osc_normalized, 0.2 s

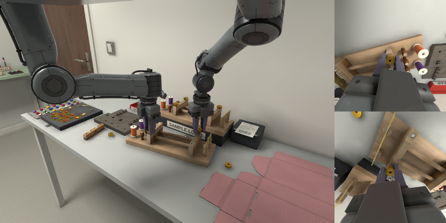R 488 -33 92, 0 -1 -100, -78 63 0, 23. L 357 135 92, 0 0 -100, 26 97 0, 25. Base. Camera -168 -340 503, 73 53 -42, 59 -81 1

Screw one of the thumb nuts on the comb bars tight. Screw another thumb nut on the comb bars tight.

[0.000, 0.000, 0.000, 0.000, 0.001, -0.636, 1.00, -0.003, 0.001, -0.001, 0.001, 0.002, -0.637, 1.00, 0.000, 0.000, 0.000]
